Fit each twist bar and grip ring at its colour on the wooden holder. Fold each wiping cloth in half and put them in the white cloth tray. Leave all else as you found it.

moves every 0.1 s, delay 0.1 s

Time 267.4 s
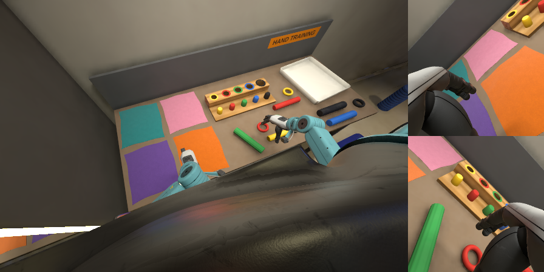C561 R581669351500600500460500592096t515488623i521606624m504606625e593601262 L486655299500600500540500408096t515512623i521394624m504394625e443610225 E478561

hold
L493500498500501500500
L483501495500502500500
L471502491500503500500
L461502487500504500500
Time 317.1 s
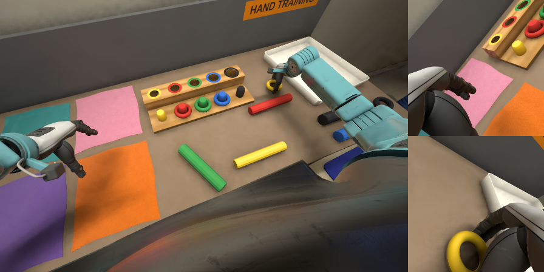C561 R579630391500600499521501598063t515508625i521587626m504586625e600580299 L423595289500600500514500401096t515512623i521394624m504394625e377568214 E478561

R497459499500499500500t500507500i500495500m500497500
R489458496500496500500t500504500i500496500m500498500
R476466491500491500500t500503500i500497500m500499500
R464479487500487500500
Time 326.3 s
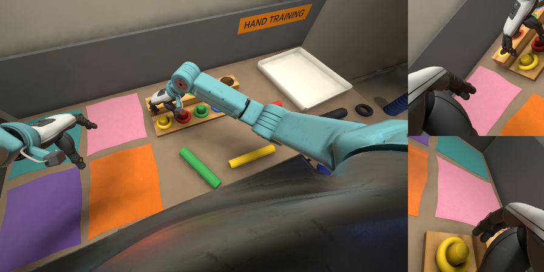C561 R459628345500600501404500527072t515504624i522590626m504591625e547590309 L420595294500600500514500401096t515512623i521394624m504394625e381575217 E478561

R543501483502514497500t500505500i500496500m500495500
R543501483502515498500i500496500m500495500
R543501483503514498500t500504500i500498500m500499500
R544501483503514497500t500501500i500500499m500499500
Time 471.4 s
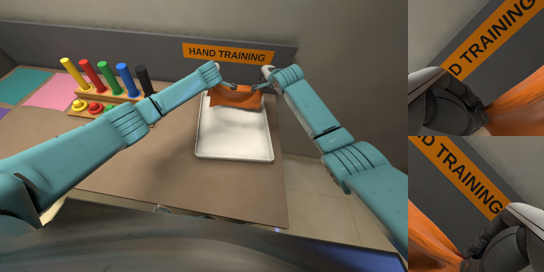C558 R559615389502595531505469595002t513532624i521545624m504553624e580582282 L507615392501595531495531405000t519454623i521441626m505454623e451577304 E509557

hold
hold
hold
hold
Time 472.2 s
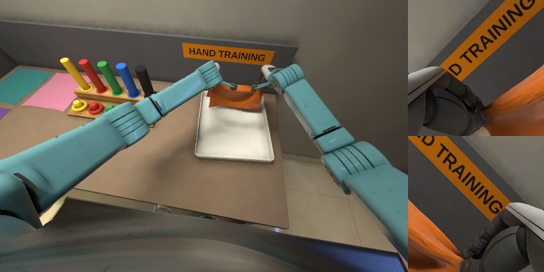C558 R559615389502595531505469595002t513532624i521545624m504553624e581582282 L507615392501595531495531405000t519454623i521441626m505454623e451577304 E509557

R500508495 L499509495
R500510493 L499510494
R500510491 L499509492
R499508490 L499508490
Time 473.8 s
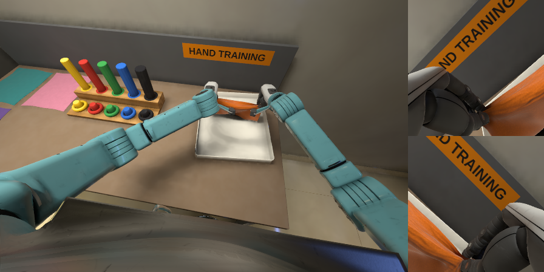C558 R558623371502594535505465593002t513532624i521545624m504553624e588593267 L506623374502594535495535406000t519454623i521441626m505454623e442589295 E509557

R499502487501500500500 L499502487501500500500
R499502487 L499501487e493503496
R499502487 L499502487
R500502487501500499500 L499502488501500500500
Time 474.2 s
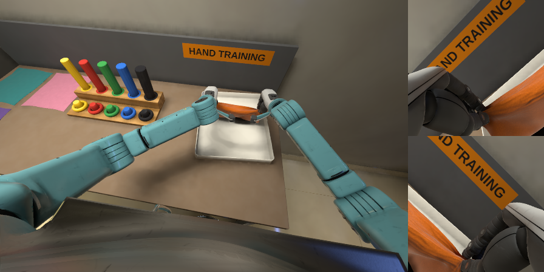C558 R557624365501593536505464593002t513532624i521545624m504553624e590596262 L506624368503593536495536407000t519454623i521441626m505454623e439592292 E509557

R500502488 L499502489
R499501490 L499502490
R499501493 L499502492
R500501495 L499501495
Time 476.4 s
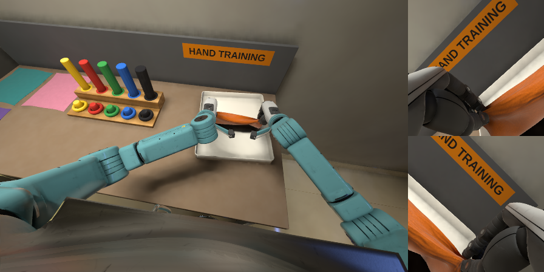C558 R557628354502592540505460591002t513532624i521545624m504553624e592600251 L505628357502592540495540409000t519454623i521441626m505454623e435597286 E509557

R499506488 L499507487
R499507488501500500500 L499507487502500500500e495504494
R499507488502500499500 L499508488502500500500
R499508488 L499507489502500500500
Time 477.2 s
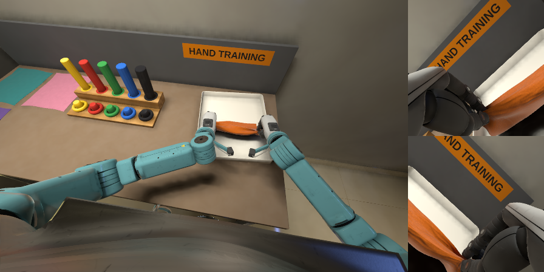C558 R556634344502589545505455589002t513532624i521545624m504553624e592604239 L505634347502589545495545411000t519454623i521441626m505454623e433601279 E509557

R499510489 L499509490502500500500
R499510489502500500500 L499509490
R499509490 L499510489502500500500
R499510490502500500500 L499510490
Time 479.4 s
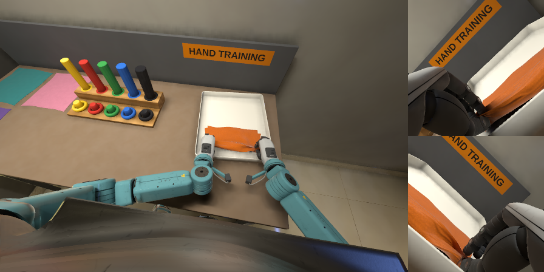C558 R555647329503586550505450586011t515531624i521554626m504561625e588607220 L504647332502586550495550414006t516463624i521440625m504444624e431606269 E509557

Rt500496500 Lt499508500
Ri500504499 Lt500502500m500496500
hold
hold
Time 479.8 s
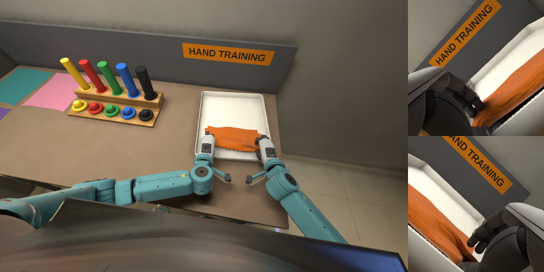C558 R555647329502586550505450586025t515527624i521567626m504567625e588607220 L504647332502586550495550414026t515474624i521433625m504433625e431606268 E509557

hold
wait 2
R500496498t500498501 L499496499
R500491497 L499491497
R500486495 L499487495
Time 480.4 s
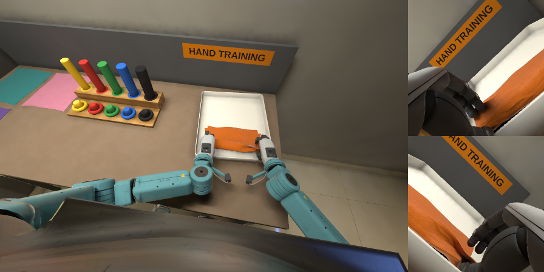C558 R555645329502586550505450586026t515526624i521567625m504567626e588607220 L504645332502586550495550414026t515473624i521433625m504433625e430606268 E509557

R500484495499501500500t500501500 L500484494499500500500
R500483495497501500500 L500483495497499500500
R499482496496500500500e514494507 L500482496496500500500
R500482497494500500500 L500482497494500500500
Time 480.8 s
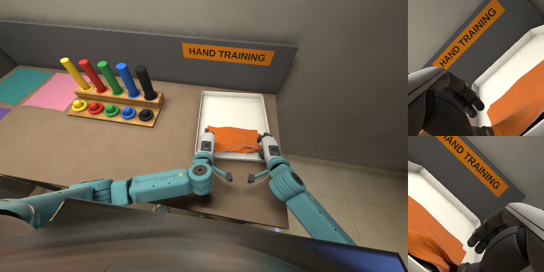C558 R555640327503587549505451587026t515526625i521567625m504567626e591606220 L504640330502587549496549413026t515473624i521433625m504433625e429606268 E509557

R500482498492500501500 L500482498492500501500
R500483499492500501500 L500483498492500501500e503497509
R500485499493500500500 L500485499494500501500
R500489498495500500500 L500489499495500500500
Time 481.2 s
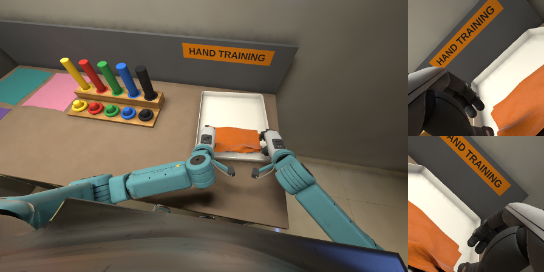C558 R555631325502592539506461592026t515526625i521567625m504567626e596603225 L503631328502592538495538408026t515473624i521433625m504433625e429605271 E509557

R499492498496499501500 L501492499496500500500
R500496499 L500495499
R500498501499500500500
hold
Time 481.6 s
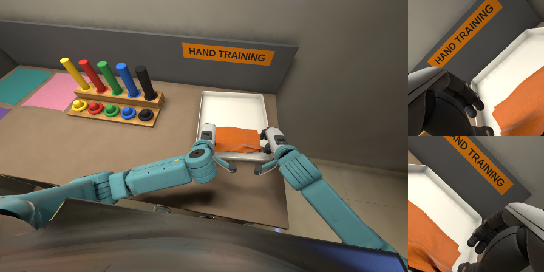C558 R555629324502594534505466594026t515526625i521567625m504567626e598602228 L503628327502594534495534406026t515473624i521433625m504433625e430605272 E509557

hold
hold
B500503500
B501508500
B501513500
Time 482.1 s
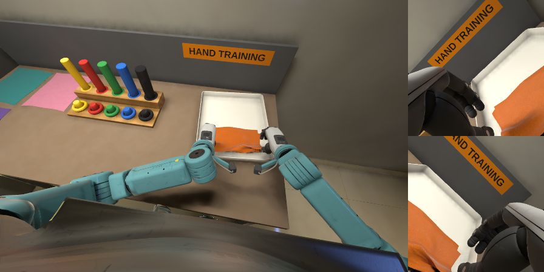C558 R555629325502594534505466594026t515526625i521567625m504567626e598602228 L503629327502594534495534406026t515473624i521433625m504433625e430605272 E509557

R499500500 B501518500
B502522500
B503527500
B503532500
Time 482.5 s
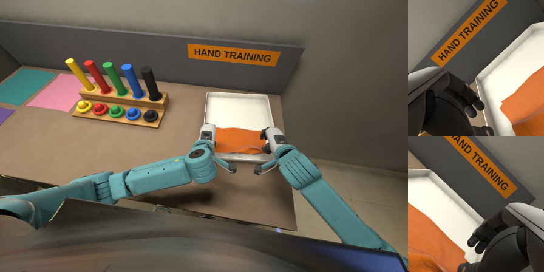C558 R555629325502594534505466594026t515526625i521567625m504567626e596602228 L503629327502594534495534406026t515473624i521433625m504433625e429605272 E509557

B503537500
B503541500
B504545500
B504549500
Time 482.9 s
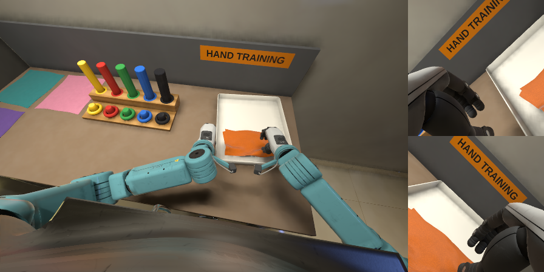C558 R555629325502594534505466594026t515526625i521567625m504567626e598602228 L503628327502594534495534406026t515473624i521433625m504433625e430605272 E509557

B504553500
B505556500
B505559500
B505562500
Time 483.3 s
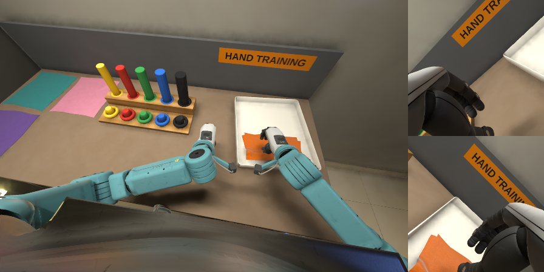C558 R555629325502594534505466594026t515526625i521567625m504567626e595602229 L503629327502594534495534406026t515473624i521433625m504433625e427605273 E509557

B505565500
B506567500
B506569500
B506570500
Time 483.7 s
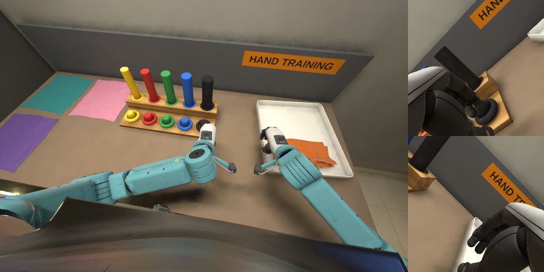C558 R555628325502594534505466594026t515526625i521567625m504567626e598602228 L503628327502594534495534406026t515473624i521433625m504433625e430605272 E509557

B506571500
B506572500
B506573500
B506573501
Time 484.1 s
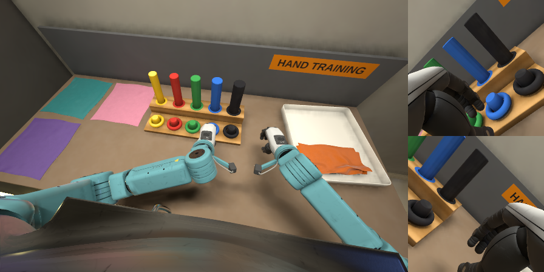C558 R555628325502594534505466594026t515526625i521567625m504567626e598602228 L503629327502594534495534406026t515473624i521433625m504433625e430605272 E509557

B506572501
B506571500
B506571500
B506569500
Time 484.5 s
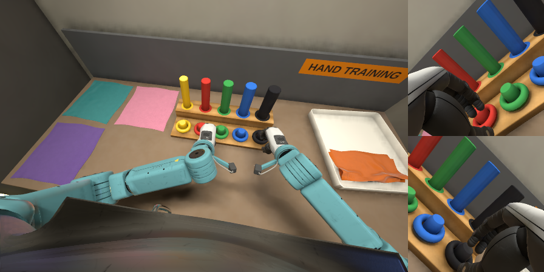C558 R555628324502594534505466594026t515526625i521567625m504567626e598602228 L503629327502594534495534406026t515473624i521433625m504433625e430605272 E509557

B506567500
B506565500
B505563500
B505561500
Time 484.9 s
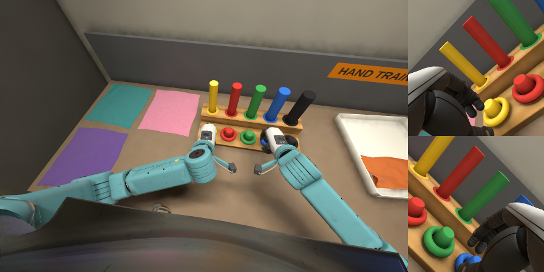C558 R555629324502594534505466594026t515526625i521567625m504567626e598602228 L503629327502594534495534406026t515473624i521433625m504433625e430605272 E509557

B505558500
B504554500
B504550500
B504546500
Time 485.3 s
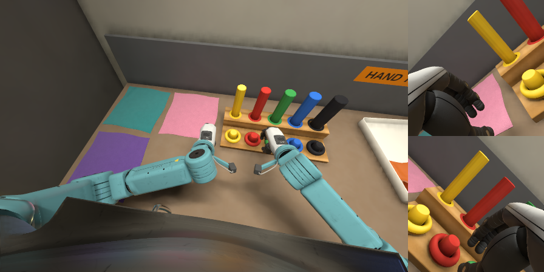C558 R555629324502594534505466594026t515526625i521567625m504567626e598602228 L504629327502594534495534406026t515473624i521433625m504433625e431605272 E509557

B504542500
B503538500
B503534500
B502529500
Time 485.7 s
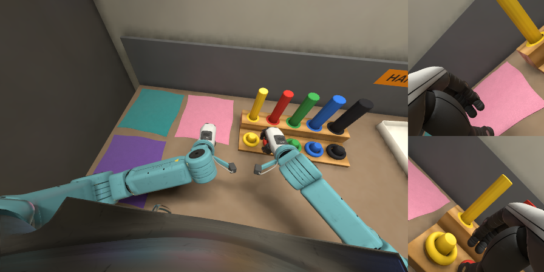C558 R555629324502594534505466594026t515526625i521567625m504567626e598602228 L504629327502594534495534406026t515473624i521433625m504433625e430605272 E509557

B502524500
B502519500
B501514500
B501509500
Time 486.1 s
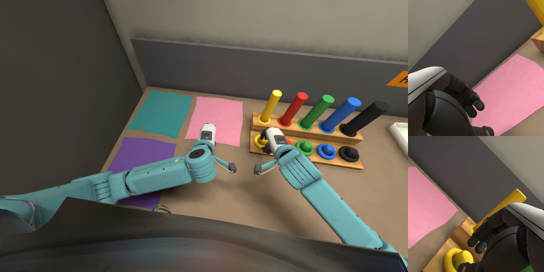C558 R555628324502594534505466594026t515526625i521567625m504567626e598602228 L504629327502594534495534406026t515473624i521433625m504433625e430605272 E509557

B500504500
hold
hold
hold
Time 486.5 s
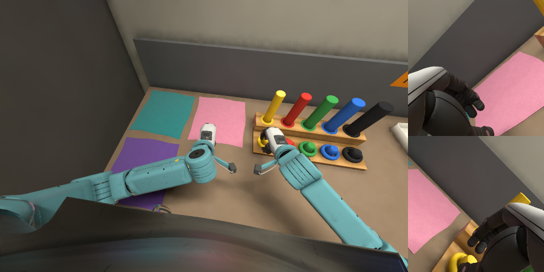C558 R555628324502594534505466594026t515526625i521567625m504567626e598602228 L504629327502594534495534406026t515473624i521433625m504433625e430605272 E509557

hold
R495500507498500500500t500499500i500501500m500501500 L496500508498501500500t500502500i500499500m500498500
R491501515496501500500t500494500i500507500m500507500 L492500517496501500500t500507500i500493500m500493500
R486502524494502501500t500492500i500508500m500508500 L486501527493502501500t500508500i500492500m500492500
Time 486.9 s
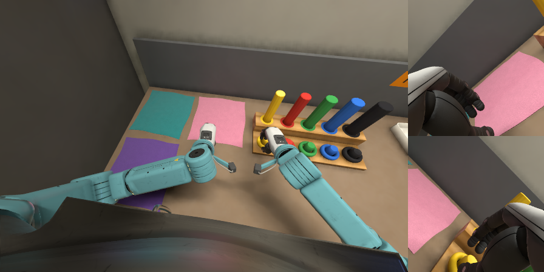C558 R554628326502594533505467594026t515526625i521567625m504567626e597603230 L503628329502594533495534406026t515474624i521432625m504433625e430604273 E509557

R483502529492502501500 L483502533492502501500
R481501532491502501500 L483501536492502501500
R481501532492503501500 L483502535491503501500e490485520
R484502532492502501500 L485503536491503500500e493484521
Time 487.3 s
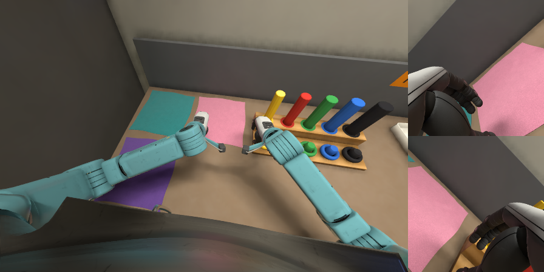C558 R548629337502597522509478597041t515519625i521575625m504575626e587605245 L496629341501597523492523403041t515481624i521425625m504425625e426600279 E509557

R488504533492502501500 L488504537492502500500e499485520
R494507535493502501500 L494507537494502501500
R498509535494502501500e489484534 L499508537494502501500
R500510534495502501500e494480534 L500510537494502501500
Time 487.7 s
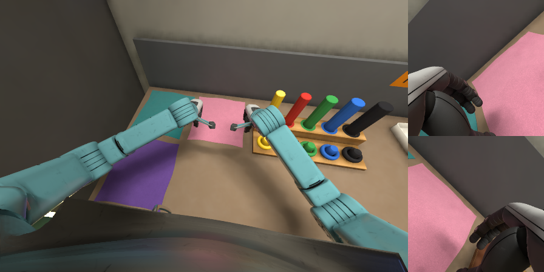C558 R542632350501599510512490599042t515518625i521575625m504575626e577601261 L491631356501599511488511401042t515481624i521424625m504425625e425594287 E509557

R501511534495502501500e491480532 L501511537495502500500
R502516531496502501500e485483526 L501515534496502500500
R501521525496501501500 L501519529496501501500
R500524515 L501524518
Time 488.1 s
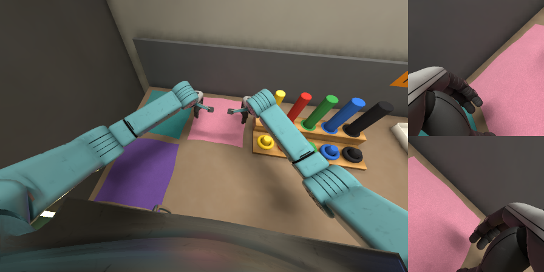C558 R542636363501600503515497599042t515518625i521575625m504575626e572593274 L491636369501600503486503401042t515481624i521424625m504425625e433588295 E509557

R500525506 L501527508499501500500
R500522501 L500523502
R501516499 L500517500
R500509499 L500510499
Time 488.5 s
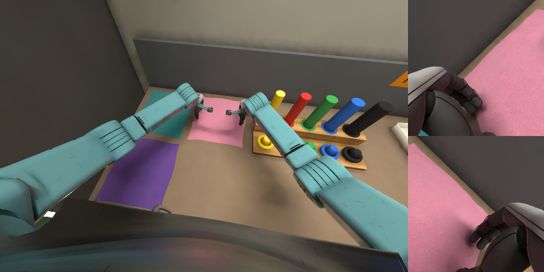C558 R542647368500600500515500599042t515518625i521575625m504575626e567591277 L491647376500600499484499401042t515481624i521424625m504425625e440586297 E509557

hold
hold
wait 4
R501500500
hold
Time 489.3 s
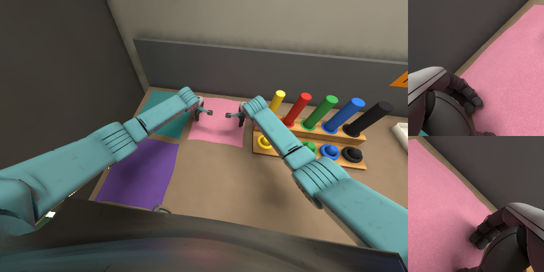C558 R542649368500600500515500599042t515518625i521575625m504575626e567591277 L491649376500600500484500401042t515481624i521424625m504425625e441587297 E509557

R501500500500501500500
hold
hold
hold
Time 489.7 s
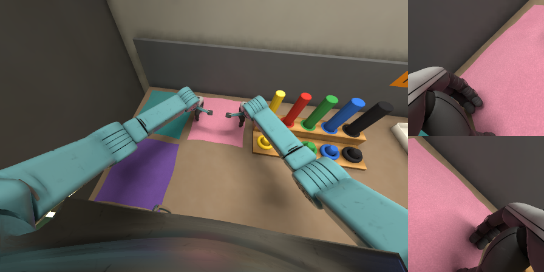C558 R542649368500600500516500599042t515518625i521575625m504575626e567591277 L491649376500600500484500401042t515481624i521424625m504425625e441587297 E509557

R500501501 L500501500
R500502501 L500503500
R500503500 L500504500
R500503500 L500504500
R500503500 L500503500
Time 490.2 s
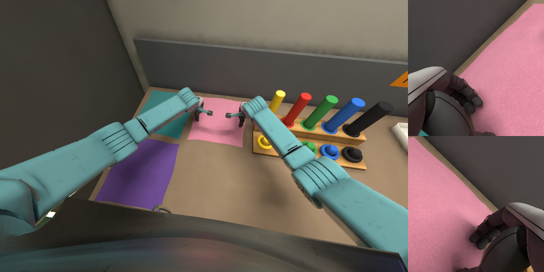C558 R542650368500600500516500599042t515518625i521575625m504575626e566591277 L491650376500600500484500401042t515481624i521424625m504425625e441587297 E509557

R499503500 L500503500
R500504500
R500504500 L500504500
Li500500501m500500501
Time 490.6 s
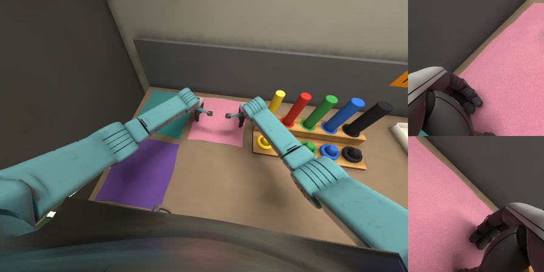C558 R542650369500600500516500599042t515518625i521575625m504575625e566591278 L491650377500600500484500401042t515482624i521425625m504425625e442587297 E509557

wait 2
Rt501501499
L500504499m500499500
Lm500498500
R500504499t501503500i500497500m500498500 Lt500497500i500504500m500503500
Rt500504500i500495500m500495500 Lt500495500i500506500m500505500
hold
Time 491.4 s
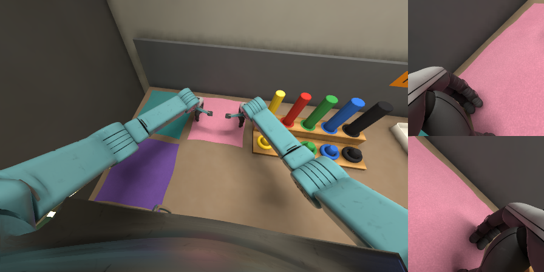C558 R542650369500600501516499599042t515518624i521575625m504575625e566591278 L491650377500600500484501401041t515482624i521426626m504425625e442587297 E509557

Ri500495500 L500504499t500495500i500507499m500505500
Rt500505500i500495500m500499500 Lt500495500i500502499m500505500
Ri500495500 Lt500495500m500505500
Ri500494500 Lt500495500m500505500
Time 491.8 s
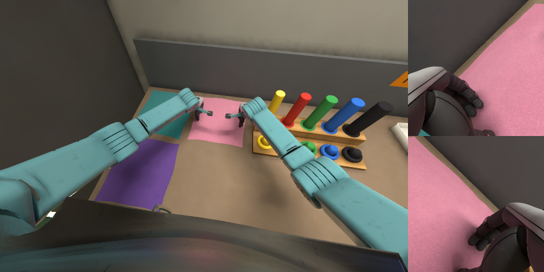C558 R542650369500600501516499599037t515519624i521569626m504573625e566591277 L491650377500600501484501401032t515478625i521428626m504432625e442587297 E509557

Rt501505500i500494500 Lt501494500m500505500
Ri500494500m500499500 Lt501494499m500506499
Rt501506500i500493500 Lt501492499m500501499
Rt500505500i500496499 Lt501497499m500501499
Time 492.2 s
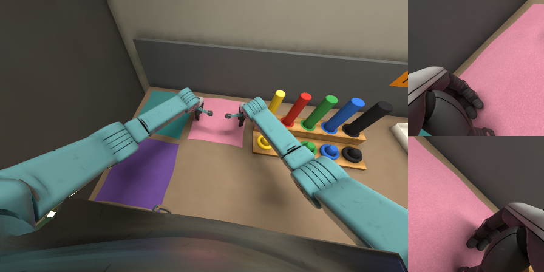C558 R542650369500600501516499599032t515522624i521565626m504573625e566591277 L491650377500600500484500401028t515475625i521429625m504435626e442587297 E509557

Rt500505500i500498499 L500503500t501493499i500502500m500501500
Rt500505500 Lt501490497i500505499m500503499
Rt500505500 Lt501488497i500506499m500504499
Rt500505500
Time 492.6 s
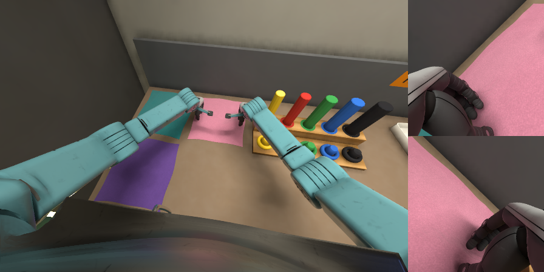C558 R542650369500600501516499599027t515526625i521563626m504573625e566591277 L491650376500600500484500401023t515471624i521430625m504436625e442587297 E509557

Rt500506500i500499500 L499503500
R501504500t501505499i500496499m500498500 Li500503500
R500501501t501509497i500493498m500496499 L500500500t499504503i500502501m500503501
Rt501512497i500492498m500495499 Lt499504503
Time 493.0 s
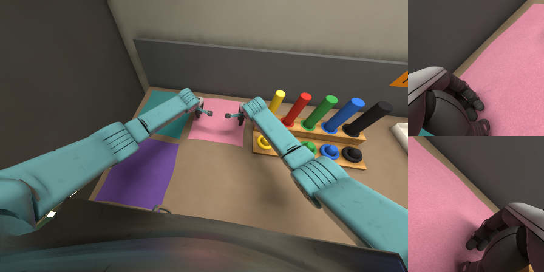C558 R542650368500600500516500599024t515528625i521561625m504573625e566591278 L491651377500600500484500401012t516463622i521433625m504439624e442587297 E509557

Rt501510497 L500501500t500502502i500504500m500503501
Lt500497500i500505500m500505500
Rm500498500 Lt500495500i500506500m500505500
Rt500501500i500499500 Li500505500m500506500
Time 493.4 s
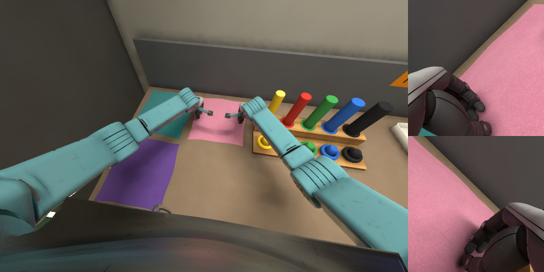C558 R542650368500600500516500599007t516539622i521553624m504568624e566591277 L491650377500600500484500401011t515465624i521436625m504441626e442587297 E509557

Rt500501500 Lt500496500i500506500m500506500
Rt500502500i500498500m500499500 Lt500496500i500506500m500501499
Rm500499500 Lt500496500i500506500
Rm500498500 Lt500495500i500506500
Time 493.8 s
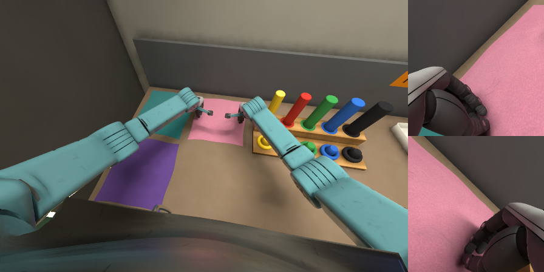C558 R542650368500600500516500599005t516540622i521553624m504567625e566591277 L491650377500600500484500401001t515460624i521443626m504446626e442587297 E509557

Rt500502500i499498500 Lt500495500i500507499
Lt500496500i500508498
Rt500503500i500497499m500498500 Lt500498499i500505498
Lt501495498i499507498m500502500
